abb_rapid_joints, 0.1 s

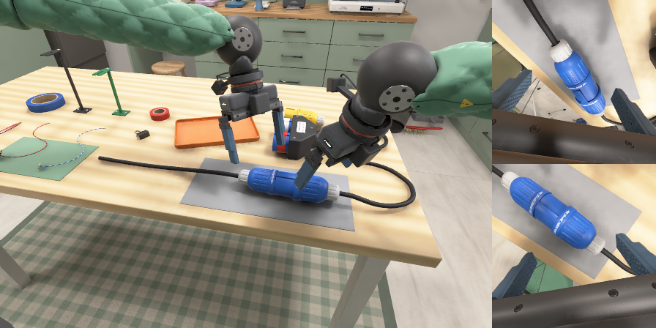R joints 107 35 -94 130 -90 70 -136, 561 39 903, 20 28 -94, 81 -59 0, 110. L joints 128 52 -124 123 127 -69 111, 590 182 900, -20 -28 -94, 82 -57 0, 110. Torso joints 448. Camera 139 33 1221, 74 29 -61, 36 -93 0
T_ROB_R: MoveAbsJ [107.3,34.5,-94.2,130.3,-89.6,70.3,-136.1], vmax, fine, tool0;
T_ROB_R: g_MoveTo 110.0;
T_ROB_L: MoveAbsJ [128.4,52.5,-123.6,122.9,126.9,-68.7,111.4], vmax, fine, tool0;
T_ROB_L: g_MoveTo 110.0;
Set_torso [448.2];

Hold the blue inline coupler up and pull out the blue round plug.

T_ROB_R: MoveAbsJ [103.8,32.4,-97.3,129.1,-95.4,68.1,-134.6], vmax, fine, tool0;
T_ROB_L: MoveAbsJ [125.5,51.1,-125.8,125.4,122.9,-63.1,114.0], vmax, fine, tool0;
